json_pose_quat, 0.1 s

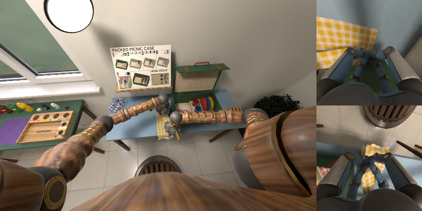R 386 -160 109, 0 1 -100, 58 81 1, 3, tips 0 -13 174, 9 -2 172, -3 10 172, -12 0 173. L 598 -118 109, 18 -5 -98, 57 82 7, 2, tips 0 12 174, 8 1 172, 1 -10 172, -13 1 174. Base. Camera 106 -12 1006, 53 -7 -84, -13 -99 0
{"right": {"position": [0.386, -0.160, 0.109], "rotation": [0.002, -0.306, -0.952, -0.005], "gripper": 0.003, "thumb": [0.000, -0.013, 0.174], "index": [0.009, -0.002, 0.172], "middle": [-0.003, 0.010, 0.172], "ring": [-0.012, 0.000, 0.173]}, "left": {"position": [0.598, -0.118, 0.109], "rotation": [0.096, 0.303, 0.948, 0.004], "gripper": 0.002, "thumb": [0.000, 0.012, 0.174], "index": [0.008, 0.001, 0.172], "middle": [0.001, -0.010, 0.172], "ring": [-0.013, 0.001, 0.174]}, "base": [0.000, 0.000, 0.000]}

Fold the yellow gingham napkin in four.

{"right": {"position": [0.386, -0.149, 0.100], "rotation": [0.003, -0.327, -0.945, -0.006], "gripper": 0.000, "thumb": [0.000, 0.008, 0.159], "index": [-0.019, 0.000, 0.150], "middle": [0.000, -0.018, 0.150], "ring": [0.019, 0.000, 0.150]}, "left": {"position": [0.600, -0.117, 0.100], "rotation": [0.090, 0.324, 0.942, 0.006], "gripper": 0.000, "thumb": [0.000, -0.008, 0.160], "index": [-0.019, 0.000, 0.150], "middle": [0.000, 0.018, 0.150], "ring": [0.019, 0.000, 0.150]}}
